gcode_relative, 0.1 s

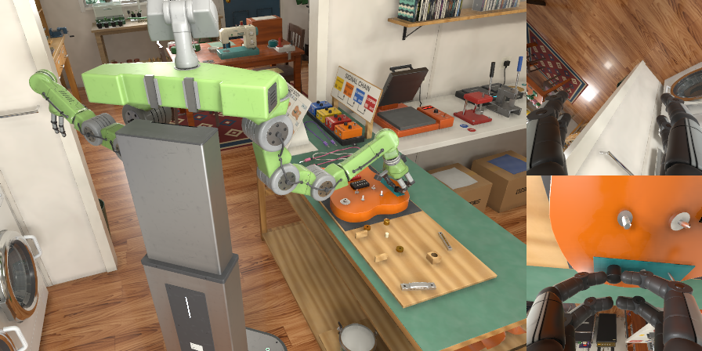R 521 -580 79, 30 -29 -91, 69 73 -1, 16, tips 19 -16 131, 18 16 131, -18 9 129, -18 -9 129. L 332 791 305, 49 23 -84, -87 19 -45, 126, tips 18 74 147, 18 -74 147, -18 -74 147, -18 74 147. Base. Camera -885 -552 966, 79 31 -52, 33 -94 -5

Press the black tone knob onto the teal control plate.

T1 G91 G1 X0.0 Y0.0 Z0.0 A0.0 B0.0 C0.0 S20.3
T1 M100 (thumb) 0.1 -1.3 0.1
T1 M100 (index) 0.0 1.2 0.1
T1 M100 (ring) 0.0 -0.9 0.5
